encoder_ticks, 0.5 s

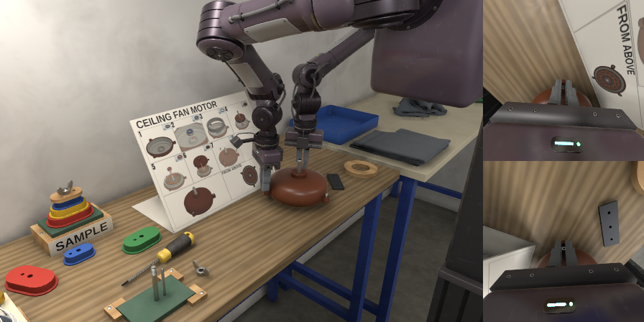R joints 76 30 -117 87 -55 -11 27, 444 -148 53, 0 0 -100, -87 -50 0, 7. L joints 77 10 -119 78 -56 -7 39, 441 32 52, 0 0 -100, 87 -50 0, 8. Torso joints 923. Base. Camera -215 796 577, 64 -65 -41, -71 -70 1
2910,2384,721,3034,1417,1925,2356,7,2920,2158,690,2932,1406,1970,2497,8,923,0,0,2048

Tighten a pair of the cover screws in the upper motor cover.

2876,2403,770,3035,1394,1899,2588,22,2950,2134,642,2932,1440,2006,2274,23,923,0,0,2048
